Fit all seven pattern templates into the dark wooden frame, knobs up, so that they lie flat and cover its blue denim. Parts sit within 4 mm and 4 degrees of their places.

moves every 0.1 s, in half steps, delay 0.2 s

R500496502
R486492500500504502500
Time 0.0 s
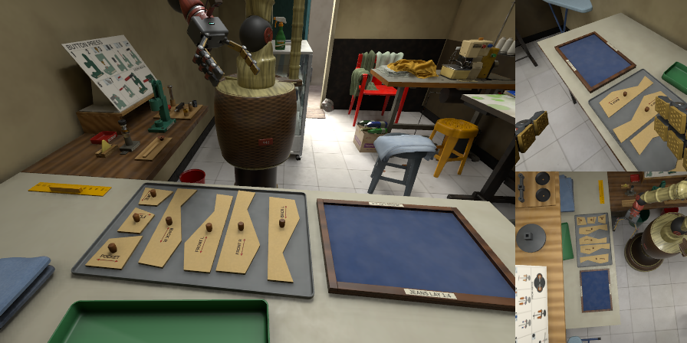C534 R492538418557565450436497423132e493415509

R465484500503510504500
R440474496505518503500
R422464496505524505500
R407460492507530507500
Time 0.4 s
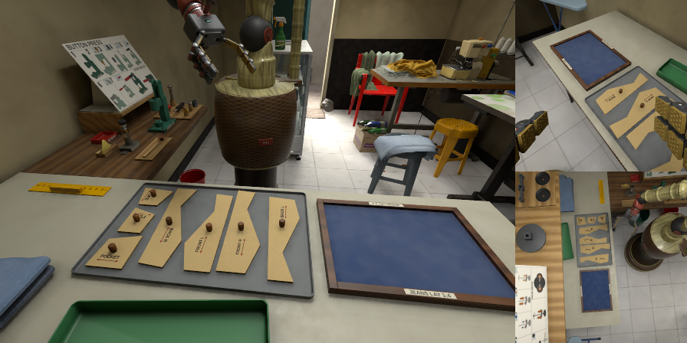C534 R483535417552567447430497429132e494415511

R401458493511532506500
R397456492513534504500
R393454491511534504500
R397456490511532504500
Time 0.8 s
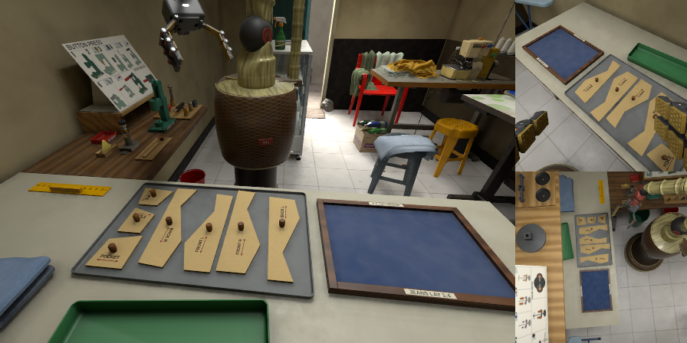C534 R466528416539572442418499443132e496413514

R405460492509530505500
R424466493509526505500
R442472496507520505500
R465482498505512503500
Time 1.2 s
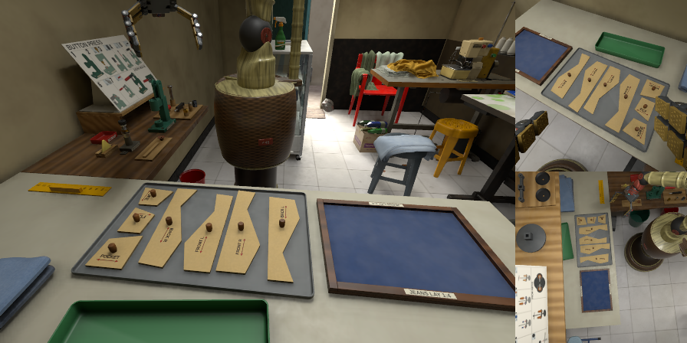C534 R447520414525576441408501461132e495412514

R484492503
hold
R503496504
hold
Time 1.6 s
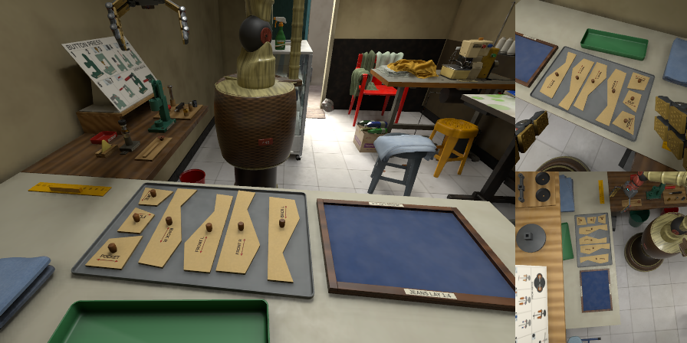C534 R442518414521578441406500466132e495412514

hold
hold
R503496504
R503494506
hold
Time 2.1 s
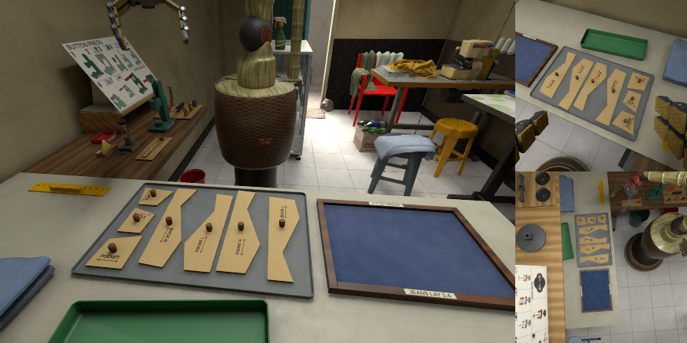C534 R442518414521578441406500466132e495412514

hold
hold
hold
R517506491498508500460
R533516478498516498460
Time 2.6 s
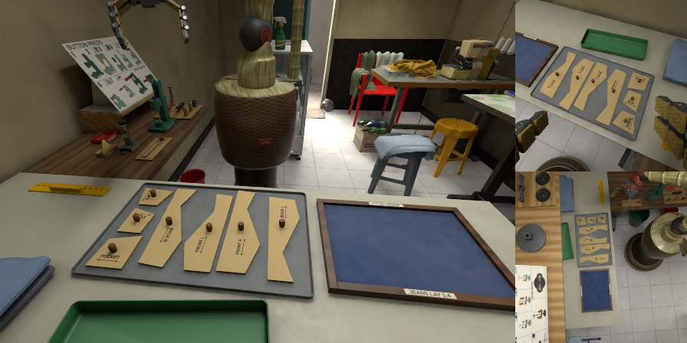C534 R442518414521578441406500466132e495412514

R552528462496526499460
R562534450496532499500
R571542443494538499500
R574544438492540499460
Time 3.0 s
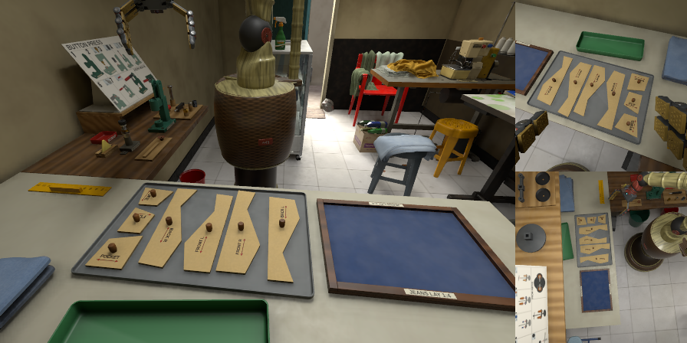C534 R449522408514577438402500479131e498412516

R574546438492540499460
R574546438494540499460
R574544438494540501460
R577546440494540501460
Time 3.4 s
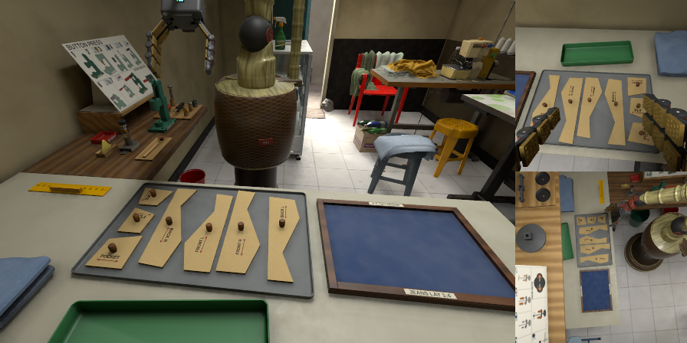C534 R463532395496574433400500506099e498414513

R577546442494538501460
R577546442494538499460
R574546438492540499500
R574548436492540501500
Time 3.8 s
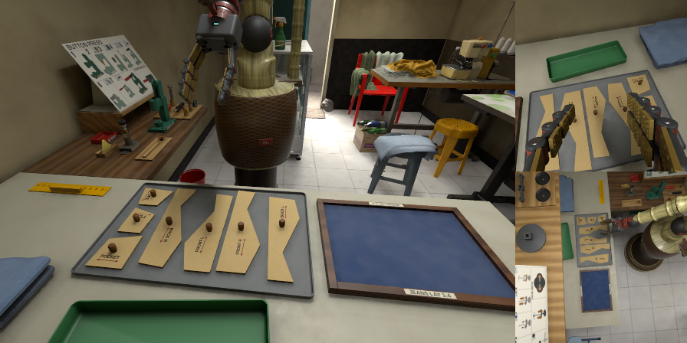C534 R478542382476572435406499534062e500425504

R569544441494536503500
R562538448496532501500
R548530463496524501500
R536520475496518501500
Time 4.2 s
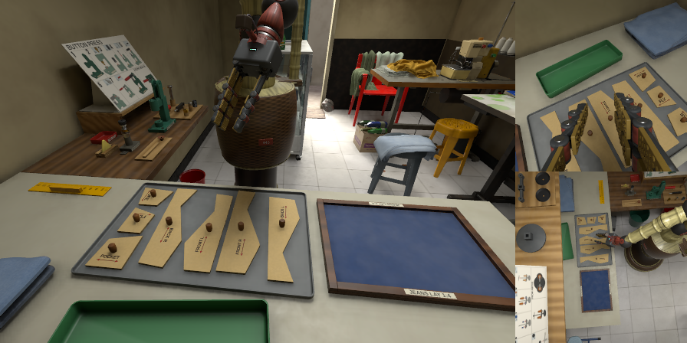C534 R492552369458569442418499558036e508434484

R518508489496510501500
hold
hold
hold
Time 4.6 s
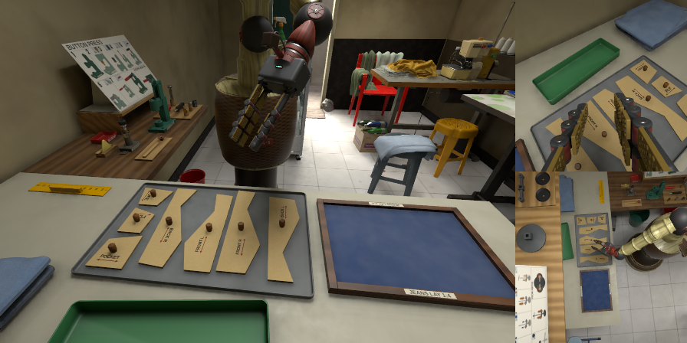C534 R499556364450568446426500567036e512438477

hold
hold
R498498500
R496498499
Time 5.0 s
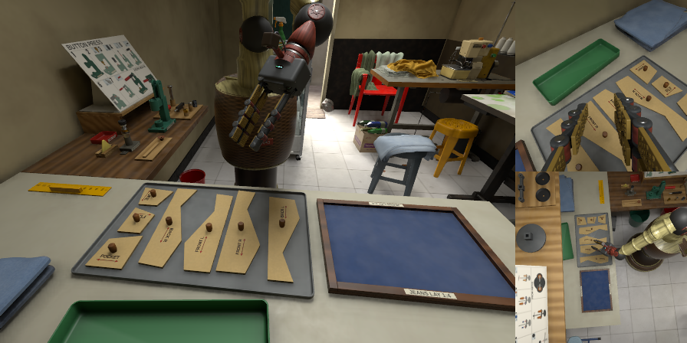C534 R499556364451568445425500567036e512438477

R494496499
hold
hold
hold
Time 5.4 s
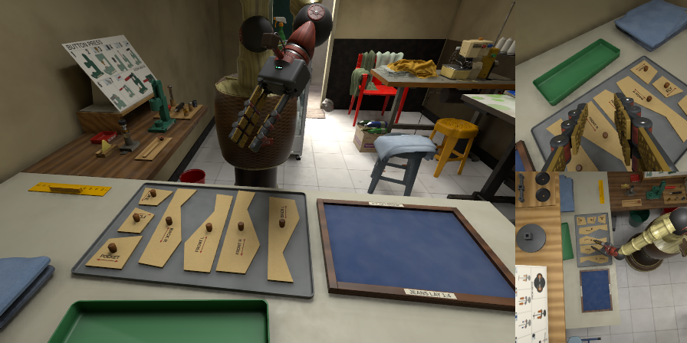C534 R499556364451568445425500567036e512438477

R498500502
R498506502e502510489
R498520500e503522491
R498534500e502534489
R496544503e504542487
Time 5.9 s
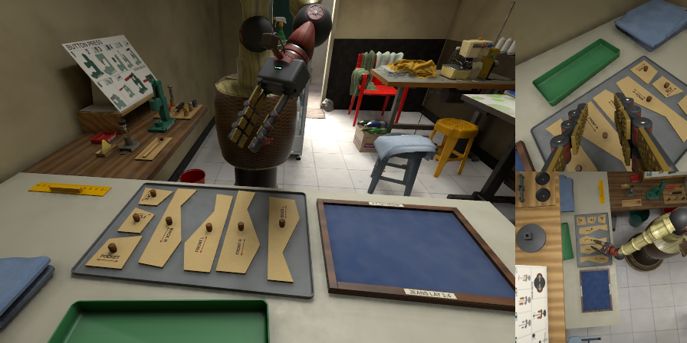C534 R499557364451568445425500567036e512440476

R498536502e503538491
R498532502e501536494
R498528502e499536496
R496530503e501538494
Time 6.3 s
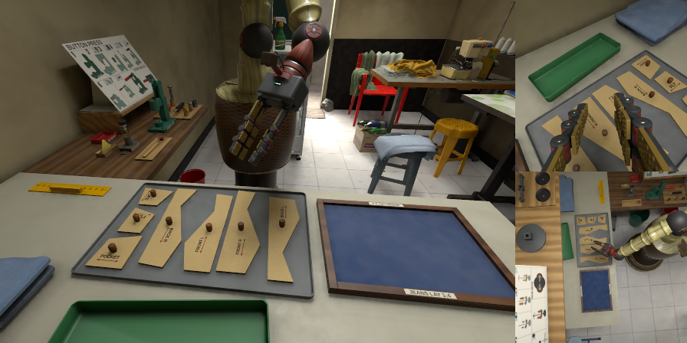C534 R499566364451568445425500567036e512447476

R498532502e501538494
R498530502e501536494
R498530502e501536494
R498530500e501534494
